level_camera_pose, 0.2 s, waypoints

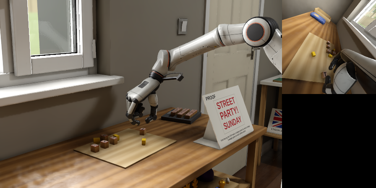R 10 420 1330, 0 100 2, -85 1 -53, 13, tips 24 42 154, 25 91 157, 9 62 105, -14 57 94, -30 55 85. Base. Camera 1218, 0 21 98, 100 -1 0
R502605582500600502415501447013t500500500i500500500m500500500r500500500l500500500 B500500500

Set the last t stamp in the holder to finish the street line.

R502606583500600500432500426012i499499500r500500499
